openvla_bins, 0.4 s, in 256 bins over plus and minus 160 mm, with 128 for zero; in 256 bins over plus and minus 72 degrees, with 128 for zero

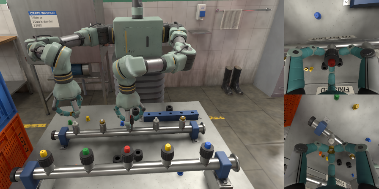R -271 81 705, 2 87 49, 98 -11 17, 15, tips 0 -17 132, 13 8 132, -12 7 132. L -52 115 736, 1 87 49, 87 -25 42, 41, tips 0 29 132, 24 -14 133, -24 -14 133. Base. Camera 549, -1 -87 -49

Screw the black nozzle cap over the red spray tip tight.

129 147 138 128 128 128 0 128 128 128 129 127 128 128 128 128 128 128 128 128 135 132 51 128 122 129 124 131 128 133 130 128 128 128 128
